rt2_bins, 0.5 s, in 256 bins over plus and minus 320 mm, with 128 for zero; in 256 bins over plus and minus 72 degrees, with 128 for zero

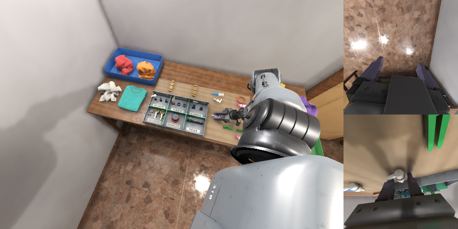R 98 -578 30, 65 4 -75, -6 100 0, 36. L 300 400 179, 0 0 -100, 100 0 0, 94. Base. Camera 190 -54 930, 21 -38 -90, -87 -48 0

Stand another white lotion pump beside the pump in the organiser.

0 128 128 128 128 128 128 217 128 128 128 128 128 128 0 128 128 128
